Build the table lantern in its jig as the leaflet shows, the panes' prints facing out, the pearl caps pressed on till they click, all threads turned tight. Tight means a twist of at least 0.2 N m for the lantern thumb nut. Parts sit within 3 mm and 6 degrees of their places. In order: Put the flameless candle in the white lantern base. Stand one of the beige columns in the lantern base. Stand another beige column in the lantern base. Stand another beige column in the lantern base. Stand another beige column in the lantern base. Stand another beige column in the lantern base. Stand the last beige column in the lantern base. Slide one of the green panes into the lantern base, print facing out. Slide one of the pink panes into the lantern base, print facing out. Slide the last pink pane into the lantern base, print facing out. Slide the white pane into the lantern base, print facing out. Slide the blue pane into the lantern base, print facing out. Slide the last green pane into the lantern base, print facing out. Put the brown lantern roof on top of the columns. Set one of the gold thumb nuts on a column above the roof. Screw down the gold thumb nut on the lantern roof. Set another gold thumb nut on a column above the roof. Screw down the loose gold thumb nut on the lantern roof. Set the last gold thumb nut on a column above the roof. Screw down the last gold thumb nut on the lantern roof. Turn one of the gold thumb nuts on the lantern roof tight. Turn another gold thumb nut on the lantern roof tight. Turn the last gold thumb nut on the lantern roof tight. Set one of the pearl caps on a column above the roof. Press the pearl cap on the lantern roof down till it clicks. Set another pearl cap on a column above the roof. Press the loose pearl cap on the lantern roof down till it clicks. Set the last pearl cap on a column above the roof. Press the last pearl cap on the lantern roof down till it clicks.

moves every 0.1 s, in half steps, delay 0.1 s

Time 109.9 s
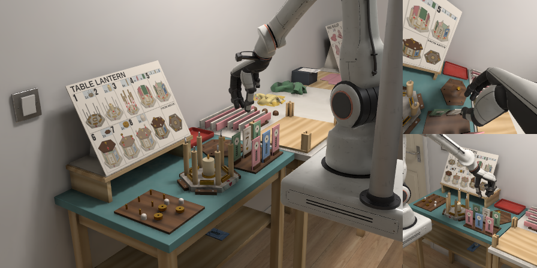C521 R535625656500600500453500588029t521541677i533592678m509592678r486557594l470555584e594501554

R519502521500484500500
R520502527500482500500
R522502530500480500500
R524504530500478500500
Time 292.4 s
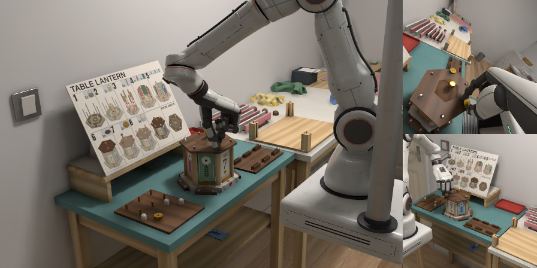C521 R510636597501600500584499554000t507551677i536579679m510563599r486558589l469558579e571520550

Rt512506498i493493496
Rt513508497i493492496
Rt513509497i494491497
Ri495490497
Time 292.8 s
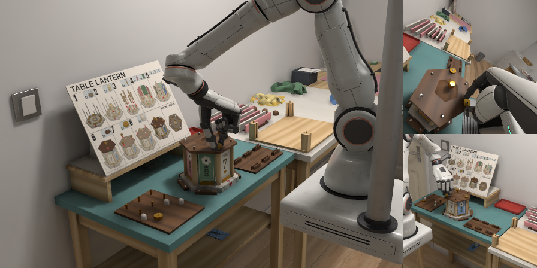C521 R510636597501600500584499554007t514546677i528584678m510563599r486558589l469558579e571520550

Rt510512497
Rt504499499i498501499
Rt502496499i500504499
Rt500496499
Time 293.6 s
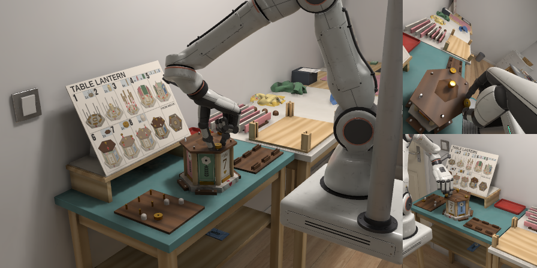C521 R510636597501600500584499554012t511542676i532588678m510563599r486558589l469558579e571520550

Rt497509500i504492499
Rt504510499i497490498
Rt509511499i494489497
Rt510507500i495492498
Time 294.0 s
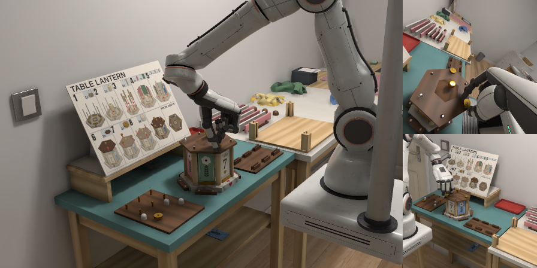C521 R510636597501600500584499554000t505552676i538579678m510563599r486558589l469558579e571520550

Ri495493498
Rt510506499i495493497
Rt510507498i494493497
Rt511507497i493492496
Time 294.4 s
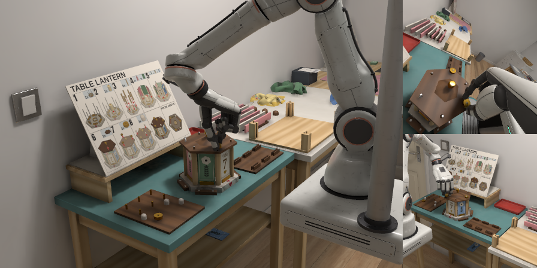C521 R510636597501600500584499554001t509550677i535581678m510563599r486558589l469558579e571520550

Rt512508497i493492496
Rt512509497i494491496
Rt511510497i495490497
hold
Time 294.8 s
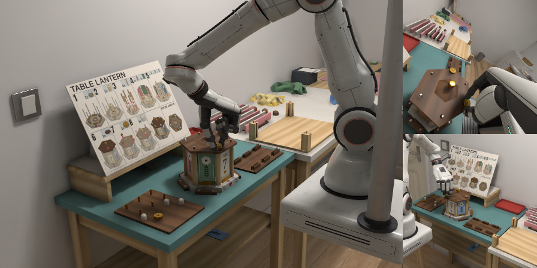C521 R510636597501600500584499554007t516546677i527584678m510563599r486558589l469558579e571520550

Rt503499500i497501500
Rt501497499i499503499
Rt501496499i500505499
Rt497497500i504503500
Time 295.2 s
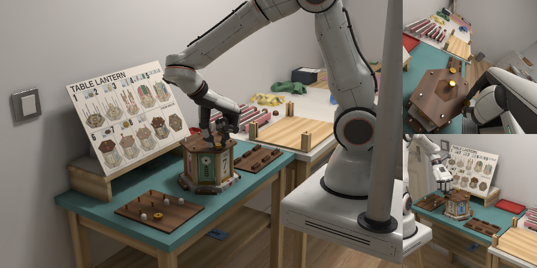C521 R510636597501600500584499554011t521543676i522587678m510563599r486558589l469558579e571520550

Rt490500500i510500500
Rt484505500i514495500
Rt485509500i513492500
Rt493509500i507492500
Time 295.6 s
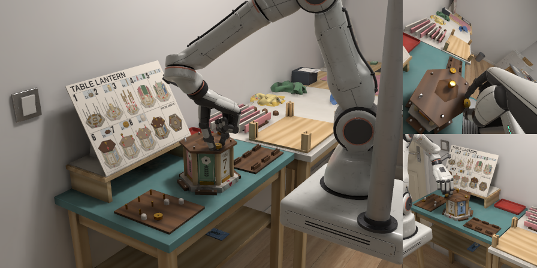C521 R510636597501600500584499554010t508544676i535586678m510563599r486558589l469558579e571520550

Rt502510500i500490499
Rt508511499i495489497
Rt509510499i494489497
Rt509506499i495493497
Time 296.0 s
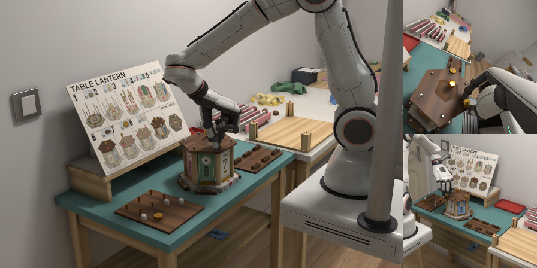C521 R510636597501600500584499554000t506553677i538578678m510563599r486558589l469558579e571520550

Rt510505499i495493497
Rt511505499i495494497
Rt512505498i494493497
Rt513506498i493493497
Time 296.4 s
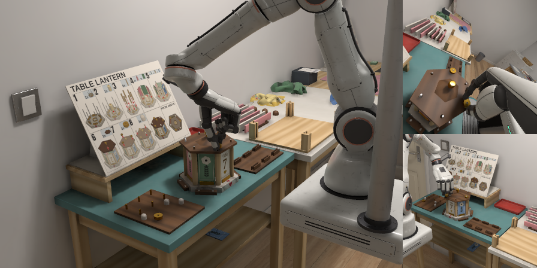C521 R510636597501600500584499554001t508550677i534581678m510563599r486558589l469558579e571520550

Rt513508497i493492496
Rt513509497i494491496
Rt511511497i495490497
Rt509512497
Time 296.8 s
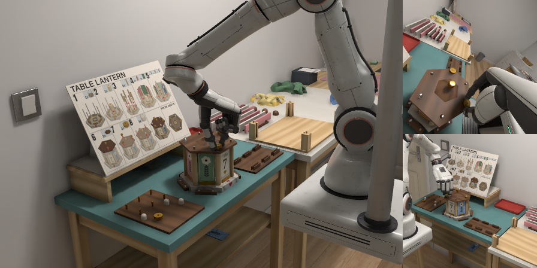C521 R510636596501600500584499554008t517545677i525585678m510563599r486558589l469558579e571520550

Rt503498500i498502500
Rt501496499i500504499
Rt499496499i502504499
Rt493499500i508501500
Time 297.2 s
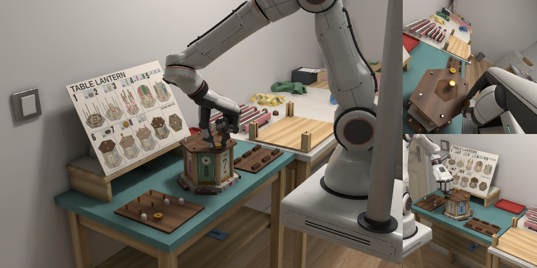C521 R510636596501600500584499554012t521543677i522588678m510563599r486558589l469558579e571520550

Rt486503500i513497500
Rt484508500i515492500
Rt489509500i510491500
Rt498509500i502491499
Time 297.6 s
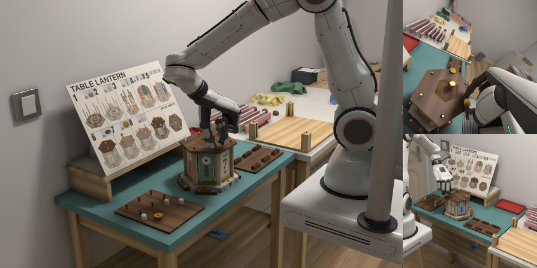C521 R510636597501600500584499554007t505546676i538584678m510563599r486558589l469558579e571520550

Rt506511499i496490497
Rt509511499i494489497
Rt510506500i495492498
Ri495493498
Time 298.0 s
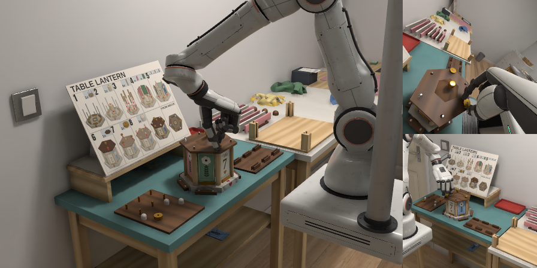C521 R510636597501600500584499554000t506552676i537578678m510563599r486558589l469558579e571520550

Rt510505499i494493497
Rt511506498i494493497
Rt512507497i494493496
Rt512508497i494492496
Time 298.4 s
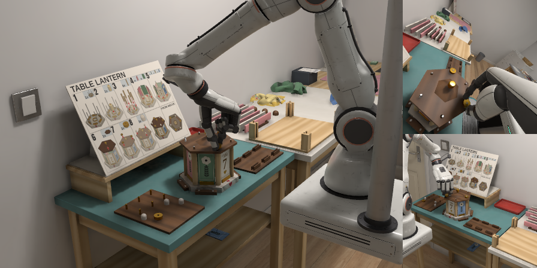C521 R510636597501600500584499554003t511548677i533582679m510563599r486558589l469558579e571520550

Rt512509497i494491496
Rt511510497i495490497
Ri496490497
Rt503499500i497501500
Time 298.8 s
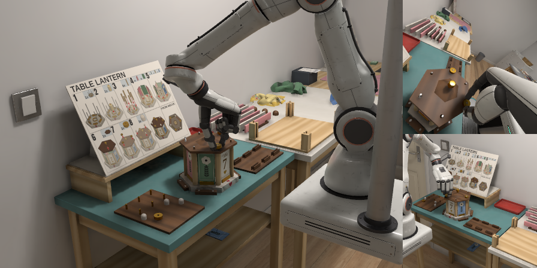C521 R510636596501600500584499554008t519545677i524585679m510563599r486558589l469558579e571520550

Rt502496499i499504499
Rt501496499i501504499
Rt496497500i505502500
Rt488501500i511499500
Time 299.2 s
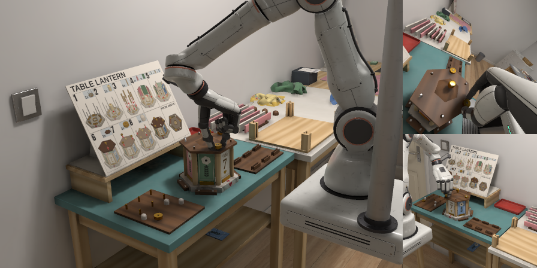C521 R510636597501600500584499554013t522542676i523588678m510563599r486558589l469558579e571520550

Rt484506500i515494500
Rt486509500i513492500
Rt494509500i505492500
Rt503510499i498491498
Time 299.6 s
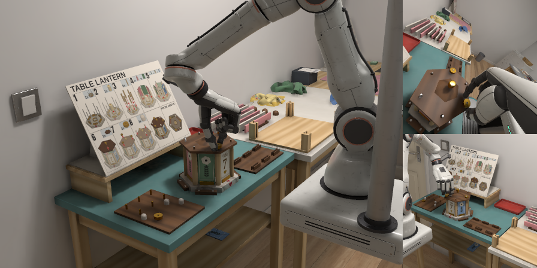C521 R510636597501600500584499554004t504547676i540583678m510563599r486558589l469558579e571520550

Rt509511499i494489497
Rt510507500i494492498
hold
Rt510505499i495493497
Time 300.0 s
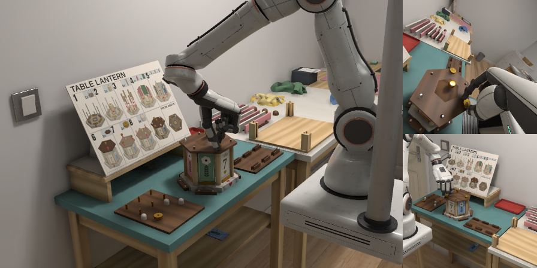C521 R510636597500600500584499554000t506552677i536579678m510563599r486558589l469558579e571520550

Rt511506498i495493496
Rt512506498i494493496
Rt512507497i493493496
Rt513508497i493492496
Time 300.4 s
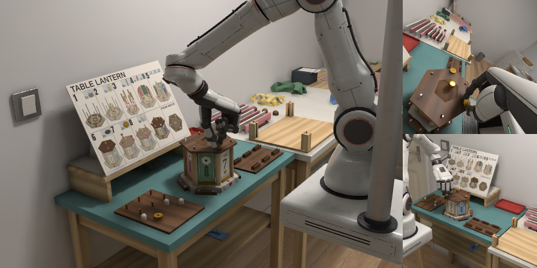C521 R510636597501600500584499554003t509549676i533582678m510563599r486558589l469558579e571520550

Rt513509497i494490497
Rt511511497i496489497
Rt505500500i497500500
Rt502497500i499502500
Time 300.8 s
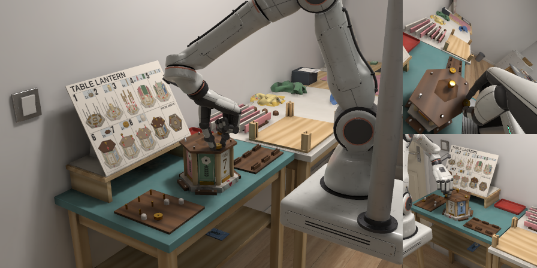C521 R510636596501600500584499554008t520545677i523586679m510563599r486558589l469558579e571520550

Rt500496500i500504500
Rt498497499i503502499
Rt491500500i509500500
Rt486505500i514496500
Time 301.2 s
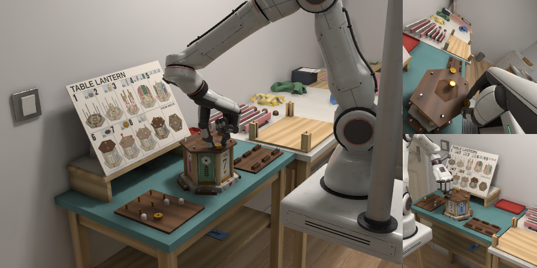C521 R510636597501600500584499554014t520541676i524589678m510563599r486558589l469558579e571520550

Rt484508500i514493500
Rt491509499i508492499
Rt500509500i501491499
Rt507511499i495489497
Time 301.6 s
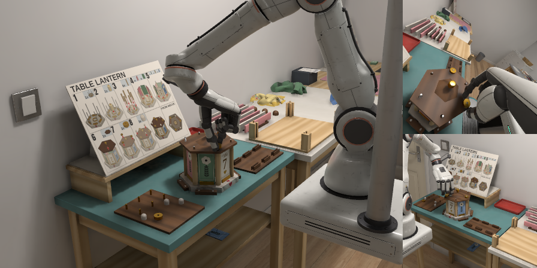C521 R510636597501600500584499554004t503548676i539582678m510563599r486558589l469558579e571520550

Rt509510499i494489497
Rt509506500i495493498
Rt510505500
Rt511505499i495493497
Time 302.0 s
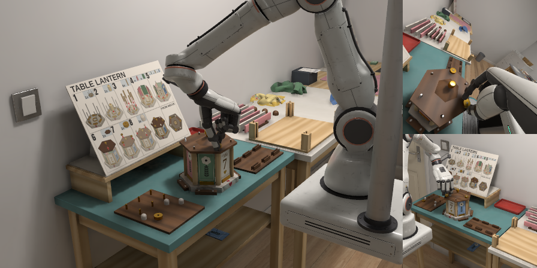C521 R510636597501600500584499554000t506552676i536579678m510563599r486558589l469558579e571520550

Rt511506498i494493497
Rt512506497i493493496
Rt512507497i493492496
Rt512509497i494491496
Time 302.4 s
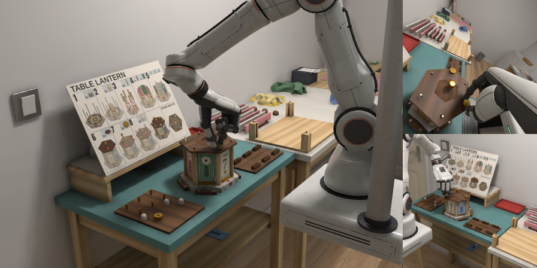C521 R510636597501600500584499554004t512548677i531583679m510563599r486558589l469558579e571520550

Rt511510497i496490497
Ri498490497
Rt503498500i498502500
Rt502496500i499504500
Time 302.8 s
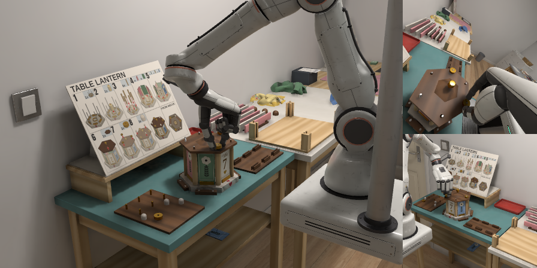C521 R510636596501600500584499554008t520545677i523585678m510563599r486558589l469558579e571520550

Rt500496500i501504500
Rt494498500i506502500
Rt487502500i512498500
Rt484507500i515493500
